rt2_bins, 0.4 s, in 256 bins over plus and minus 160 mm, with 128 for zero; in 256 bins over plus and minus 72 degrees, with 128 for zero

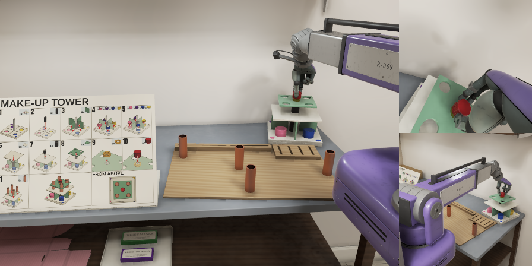R 786 -5 172, 0 1 -100, 86 -51 -1, 22, tips 14 28 122, 24 65 123, 6 66 122, -8 28 66, -17 31 57. Base. Camera -376 524 538, 91 -13 -39, -14 -99 -1

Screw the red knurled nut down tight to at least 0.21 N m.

0 127 127 128 128 128 45 235 128 128 128 128 128 128 128 128 128 128 128 127 128 128 128 128 128 128
